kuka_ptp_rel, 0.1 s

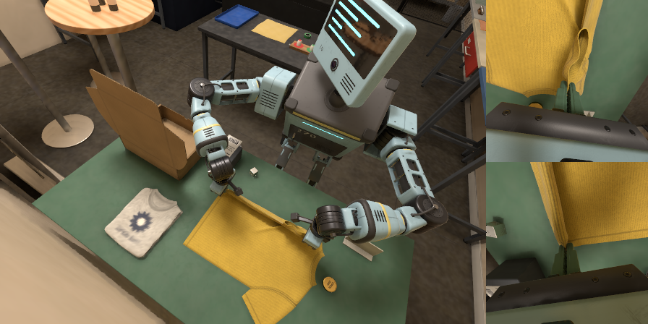R joints -46 134 67 100 104 -82 -37, 491 -260 49, -18 0 -98, 98 -6 -18, 3. L joints 123 25 -88 87 97 -96 -34, 537 111 105, -11 0 -99, -99 11 11, 3. Torso joints 353. Base. Camera 912 -56 900, -56 -19 -81, -45 89 10

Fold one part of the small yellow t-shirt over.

R: PTP_REL {A1 -0.49, A2 0.73, A3 0.03, A4 -1.87, A5 1.12, A6 -0.76, A7 -1.26}
R: GRIP(0.0)
L: PTP_REL {A1 -0.52, A2 -1.32, A3 -0.14, A4 -3.20, A5 0.07, A6 -0.41, A7 -2.50}
L: GRIP(0.0)
